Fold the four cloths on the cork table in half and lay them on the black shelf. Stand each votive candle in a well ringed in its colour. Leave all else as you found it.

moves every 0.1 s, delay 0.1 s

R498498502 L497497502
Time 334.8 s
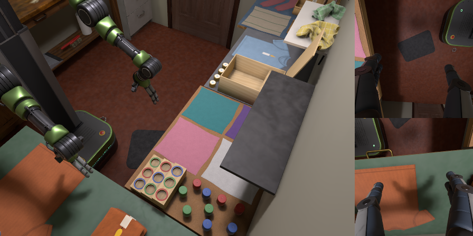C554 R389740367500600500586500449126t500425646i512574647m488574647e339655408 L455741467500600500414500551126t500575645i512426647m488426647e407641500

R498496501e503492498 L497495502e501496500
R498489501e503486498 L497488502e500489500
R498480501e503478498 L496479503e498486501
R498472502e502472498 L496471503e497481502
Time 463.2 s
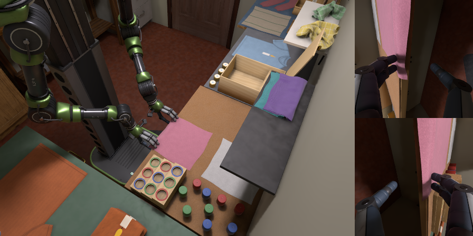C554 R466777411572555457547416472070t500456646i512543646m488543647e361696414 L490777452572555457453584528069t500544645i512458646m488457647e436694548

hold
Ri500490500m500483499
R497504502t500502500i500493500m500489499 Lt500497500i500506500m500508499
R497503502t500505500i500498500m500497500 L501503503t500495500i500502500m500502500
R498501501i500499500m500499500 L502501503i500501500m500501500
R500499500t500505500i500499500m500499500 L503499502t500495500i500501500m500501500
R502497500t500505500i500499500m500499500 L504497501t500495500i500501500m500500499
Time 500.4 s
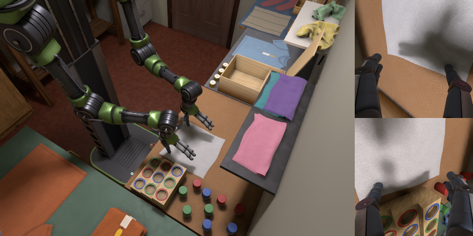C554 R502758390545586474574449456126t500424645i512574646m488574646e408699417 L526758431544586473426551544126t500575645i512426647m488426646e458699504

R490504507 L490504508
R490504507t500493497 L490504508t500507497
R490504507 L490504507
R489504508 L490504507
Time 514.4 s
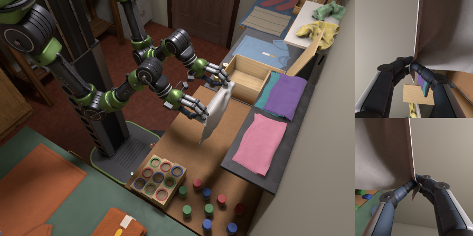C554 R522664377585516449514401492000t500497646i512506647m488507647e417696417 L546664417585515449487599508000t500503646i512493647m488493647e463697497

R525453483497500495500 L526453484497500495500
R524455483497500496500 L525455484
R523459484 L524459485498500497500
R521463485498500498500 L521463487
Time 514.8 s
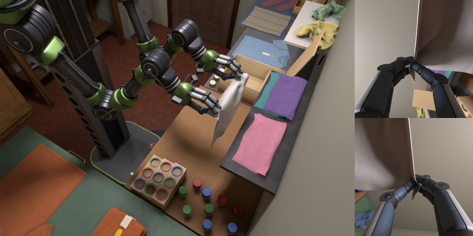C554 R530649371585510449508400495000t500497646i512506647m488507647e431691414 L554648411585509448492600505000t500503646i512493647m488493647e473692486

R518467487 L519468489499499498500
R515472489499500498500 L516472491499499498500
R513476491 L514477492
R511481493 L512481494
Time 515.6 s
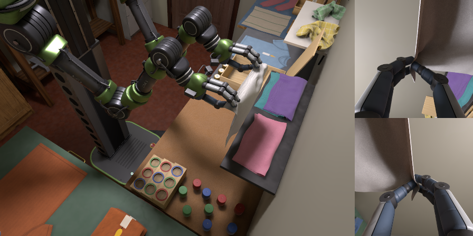C554 R539632364586506449506400497000t500497646i512506647m488507647e446681408 L563632403585506448495600503000t500503646i512493647m488493647e485682474

hold
hold
hold
hold
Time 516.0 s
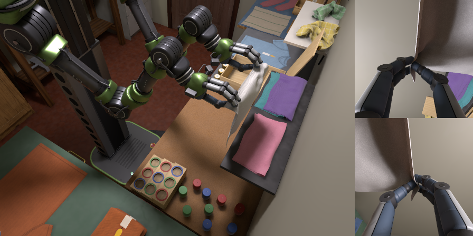C554 R539632364586506449505400497000t500497646i512506647m488507647e446681408 L563632403585505448496600503000t500503646i512493647m488493647e485682474

hold
hold
R502503501 L503502502
R503505500 L504505501
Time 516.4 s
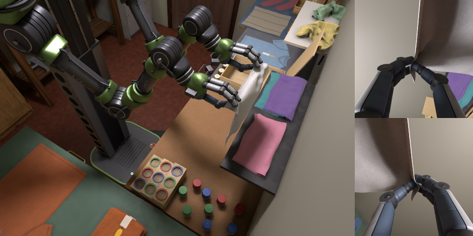C554 R539632364586506449505400497000t500497646i512506647m488507647e446681408 L563632403585505448495600503000t500503646i512493647m488493647e485682474

R506508498 L507508499500499501500
R508510497 L509510497
R511513495500501501500 L511512495
R513515494 L513515494501499501500
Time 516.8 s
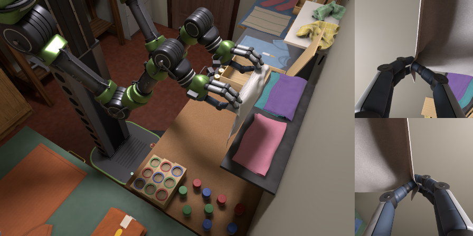C554 R541633363586506449506400497000t500497646i512506647m488507647e446681408 L564633402586506449495600503000t500503646i512493647m488493647e485682474

R515517492501501501500 L516516493
R517517491501500501500 L518518492501499502500
R518518490501500502500 L519518491501500502500
R520518489501500502500 L520518490501500503500
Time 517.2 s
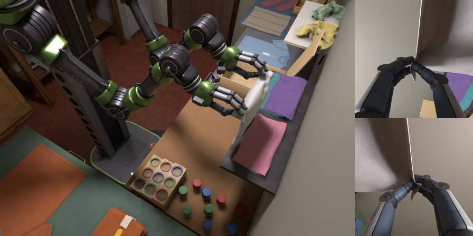C554 R545638360585508448507400496000t500498646i512506647m488507647e446681407 L569638400586508449494600504000t500503646i512493647m488493647e486681474

R520517489502500502500 L521517490501500503500
R521517489502500502500 L521517490501500503500
R520517489502500503500 L521518490502500502500
R519518490502500503500 L520518491502500503500
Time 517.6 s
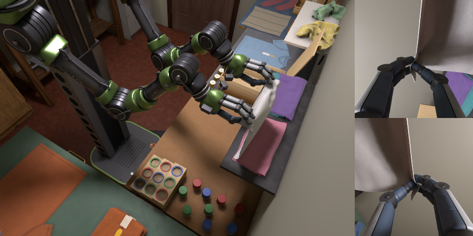C554 R552643356585511449509401494000t500498646i512506647m488507647e448679405 L575643396585511449490599505000t500503646i512493647m488493647e488679473

R519519490502500503500 L519520491502500503500
R518520490502500503500 L519520491502499503500
R518521490502500503500 L518521491502499503500
R517522490502500503500 L518521491502500503500
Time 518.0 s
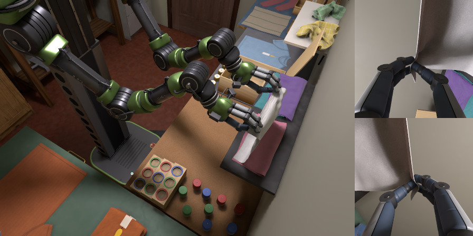C554 R558649353585515449513401492000t500498646i512506647m488507647e450677404 L582649392585515449487599508000t500503646i512493647m488493647e491677472

R517522491502500504500 L518522492502500504500
R517521491502500504500 L518522492502500504500
R517521491502500504500 L518522492502500504500
R517522491502500503500 L517522492502500503500
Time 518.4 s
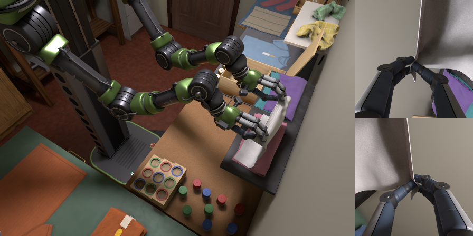C554 R564656349584519449516402490000t500498646i512506647m488507647e453674402 L587656388584519450484598510000t500503646i512493647m488493647e493674470

R517522491502500503500 L517521492502500503500
R517522491502500503500 L517522492502500503500
R517521491502500504500 L517522492502500504500
R517521491502500504500 L517522493502500504500
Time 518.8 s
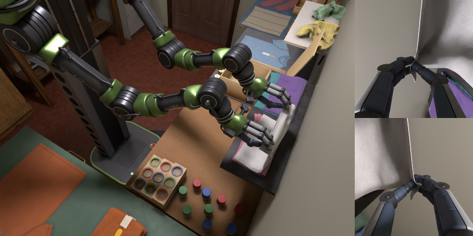C554 R569663346583523450520403488000t500498646i512506647m488507647e455671400 L593662385584523450480597512000t500503646i512493647m488493647e496671469

R516521492502500503500 L516521493502500504500
R514519492502500503500 L515519494
R512517494502500503500 L512516495501500502500
R510514495 L510514496501500502500
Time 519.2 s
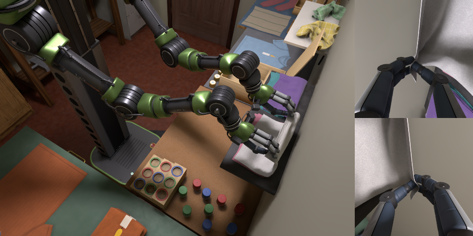C554 R575669343582527451524404486000t500498646i512506647m488507647e458667398 L598669382582528451476596514000t500503646i512493647m488493647e499667467

R508511497 L508511498501499502500
R506509498501500501500 L506510499
L504506500
hold
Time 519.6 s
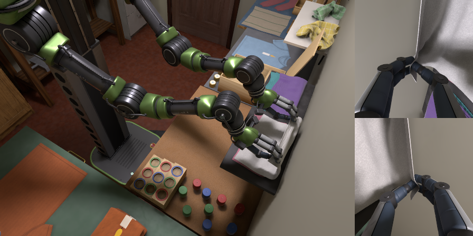C554 R578673341582530451526405485000t500498646i512506647m488507647e460664397 L601673380582530452474595515000t500503646i512493647m488493647e501664465

hold
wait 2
R499502502501500501500 L499502504501500501500
R497504503501500502500 L498504505502500502500
R495505505502500504500 L495505506503500504500
